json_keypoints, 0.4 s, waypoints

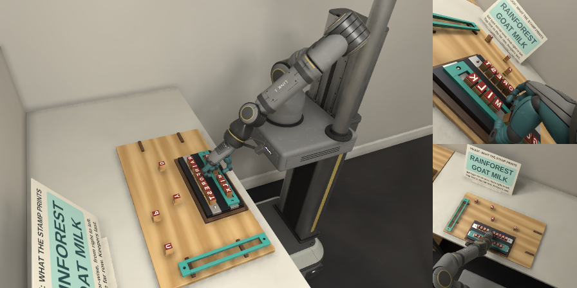R 375 148 41, 0 0 -100, 100 -1 0, 22, tips 13 16 90, 13 64 91, 5 36 61. Base. Camera 695 795 754, -34 -70 -63, -92 40 5
{"arm": {"points": [375.1, 148.2, 161.1, 354.0, 148.0, 41.1, 395.7, 147.8, 41.0], "thumb": [13.4, 15.9, 90.3], "index": [13.4, 63.9, 91.0], "middle": [5.4, 36.5, 60.8]}, "base": [0.0, 0.0, 0.000]}

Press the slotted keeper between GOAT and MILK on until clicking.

{"arm": {"points": [374.6, 148.3, 157.1, 352.0, 148.0, 37.1, 396.8, 147.8, 37.0], "thumb": [13.3, 13.4, 90.4], "index": [13.2, 65.0, 90.9], "middle": [5.5, 36.5, 62.2]}, "base": [-0.1, 0.0, 0.000]}
